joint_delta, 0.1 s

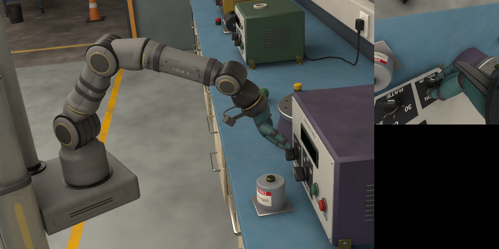R joints 64 28 14 79 10 42 -140, 415 -460 93, 26 -81 -53, 47 59 -66, 12, tips 13 23 104, 12 60 106, 5 37 62. Torso joints 466. Camera -303 -1249 657, 45 79 -42, 84 -53 -10

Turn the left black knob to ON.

R558546535425580587468497t500500499i501494499m500500500
